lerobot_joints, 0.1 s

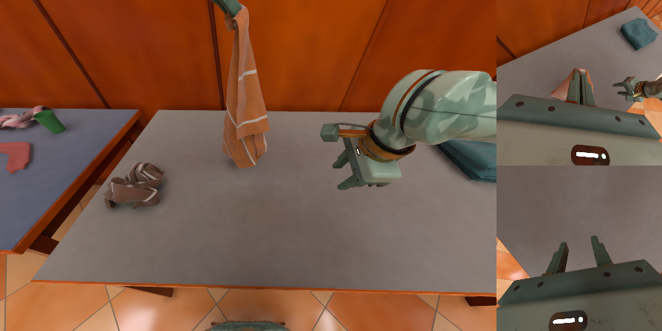R joints 120 58 -94 133 119 -105 20, 460 -218 914, 27 0 -96, 96 -2 27, 44. L joints 132 31 -77 92 122 -80 44, 589 30 1190, 51 -57 -65, -74 -67 2, 2. Torso joints 186. Base. Head 0 48. Camera 217 0 1216, 67 0 -74, 0 -100 0
{"right_j1.pos": 119.8, "right_j2.pos": 57.8, "right_j3.pos": -94.0, "right_j4.pos": 133.4, "right_j5.pos": 118.8, "right_j6.pos": -104.7, "right_j7.pos": 19.7, "right_grip.pos": 40, "left_j1.pos": 132.4, "left_j2.pos": 31.0, "left_j3.pos": -76.8, "left_j4.pos": 91.7, "left_j5.pos": 121.6, "left_j6.pos": -80.1, "left_j7.pos": 44.3, "left_grip.pos": 2, "t1.pos": 185.8, "forward.pos": 0.0, "left.pos": 0.0, "turn_left.pos": 0.0, "pan.pos": 0.0, "tilt.pos": 47.9}

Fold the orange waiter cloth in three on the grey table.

{"right_j1.pos": 119.9, "right_j2.pos": 57.8, "right_j3.pos": -94.0, "right_j4.pos": 133.5, "right_j5.pos": 118.8, "right_j6.pos": -104.7, "right_j7.pos": 19.7, "right_grip.pos": 40, "left_j1.pos": 133.7, "left_j2.pos": 30.7, "left_j3.pos": -73.7, "left_j4.pos": 88.8, "left_j5.pos": 126.7, "left_j6.pos": -82.5, "left_j7.pos": 39.9, "left_grip.pos": 0, "t1.pos": 185.8, "forward.pos": 0.1, "left.pos": 0.0, "turn_left.pos": 0.0, "pan.pos": 0.0, "tilt.pos": 47.8}
